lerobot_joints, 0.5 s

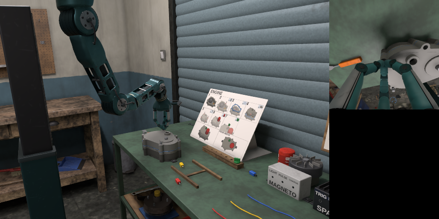R joints -23 15 91 14 -69 159, 482 195 105, -1 0 -100, -73 -68 1, 0, tips 0 -8 152, 7 4 153, -5 3 150. Torso joints 832. Base. Camera -109 -996 520, 44 87 -24, 89 -46 -5
{"j1.pos": -22.8, "j2.pos": 15.3, "j3.pos": 91.0, "j4.pos": 13.7, "j5.pos": -69.4, "j6.pos": 159.4, "grip.pos": 0, "thumb_x.pos": 0.0, "thumb_y.pos": -8.3, "thumb_z.pos": 152.4, "index_x.pos": 7.0, "index_y.pos": 4.1, "index_z.pos": 153.1, "middle_x.pos": -4.5, "middle_y.pos": 2.6, "middle_z.pos": 149.6, "t1.pos": 831.5, "forward.pos": 0.0, "left.pos": 0.0, "turn_left.pos": 0.0}

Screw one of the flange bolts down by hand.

{"j1.pos": -18.9, "j2.pos": 18.2, "j3.pos": 87.8, "j4.pos": 30.5, "j5.pos": -80.2, "j6.pos": 130.6, "grip.pos": 0, "thumb_x.pos": 0.0, "thumb_y.pos": 0.2, "thumb_z.pos": 149.0, "index_x.pos": -4.7, "index_y.pos": -2.6, "index_z.pos": 146.4, "middle_x.pos": 3.0, "middle_y.pos": -1.9, "middle_z.pos": 147.2, "t1.pos": 831.4, "forward.pos": 0.0, "left.pos": 0.0, "turn_left.pos": 0.0}
